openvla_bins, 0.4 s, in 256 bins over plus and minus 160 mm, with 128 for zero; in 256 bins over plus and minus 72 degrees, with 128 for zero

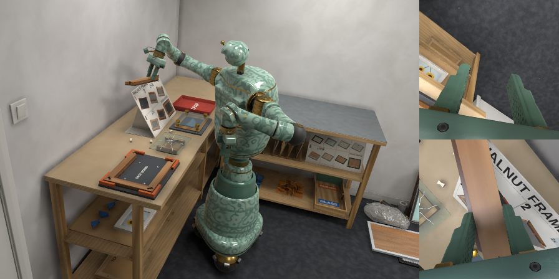R -339 -362 2030, -38 89 25, -70 -46 55, 33. L 64 75 1549, -10 89 45, 21 46 -86, 46. Base. Camera 978, 9 -88 -46

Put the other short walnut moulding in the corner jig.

146 188 61 125 151 140 0 128 128 128 128 128 128 106 128 128 128
